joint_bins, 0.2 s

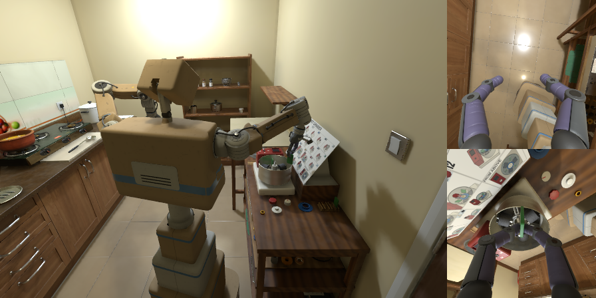R joints 117 48 -130 59 -74 34 -52, 457 -487 264, 9 18 -98, -88 47 0, 0, tips 0 -8 145, 0 8 146. L joints 134 44 -114 121 -84 10 -83, 402 336 352, 31 15 -94, 43 -90 0, 65, tips 0 41 146, 0 -41 146. Torso joints 546. Base. Camera -668 -443 822, 86 27 -43, 29 -96 -4

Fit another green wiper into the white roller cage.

104 104 119 99 150 147 103 0 128 128 128 128 128 128 128 128 128 129 128 128 128 132 128 128 128 128 128 128 128 128 128 128
